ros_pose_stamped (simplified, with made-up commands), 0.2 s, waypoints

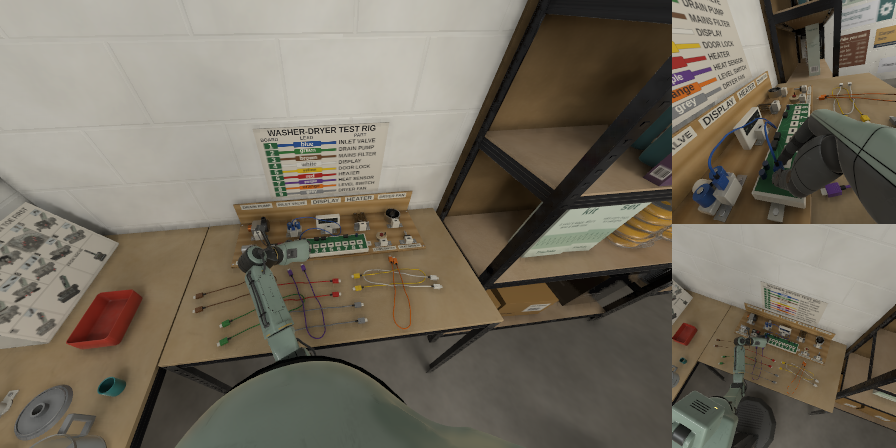R 715 -54 890, 70 -16 -70, -25 -97 -2, 2, tips 18 40 149, 22 70 151, 8 54 75, -13 52 67. Base. Head -17 46. Camera 107 -23 1617, 67 -20 -72, -29 -96 0
pose: {position: {x: 0.7146, y: -0.0539, z: 0.8896}, orientation: {x: 0.914, y: -0.118, z: 0.386, w: 0.040}}
gripper: {position: 0.0023}
thumb: {thumb_x: 0.0185, thumb_y: 0.0404, thumb_z: 0.1490}
index: {index_x: 0.0216, index_y: 0.0699, index_z: 0.1506}
middle: {middle_x: 0.0084, middle_y: 0.0538, middle_z: 0.0754}
ring: {ring_x: -0.0134, ring_y: 0.0516, ring_z: 0.0672}
base: {forward: 0.0000, left: 0.0000, turn_left: 0.000}
head: {pan: -0.296, tilt: 0.800}

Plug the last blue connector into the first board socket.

pose: {position: {x: 0.7141, y: -0.0548, z: 0.8867}, orientation: {x: 0.917, y: -0.104, z: 0.383, w: 0.044}}
gripper: {position: 0.0000}
thumb: {thumb_x: 0.0210, thumb_y: 0.0543, thumb_z: 0.1451}
index: {index_x: 0.0236, index_y: 0.0567, index_z: 0.1463}
middle: {middle_x: 0.0084, middle_y: 0.0540, middle_z: 0.0761}
ring: {ring_x: -0.0134, ring_y: 0.0508, ring_z: 0.0678}
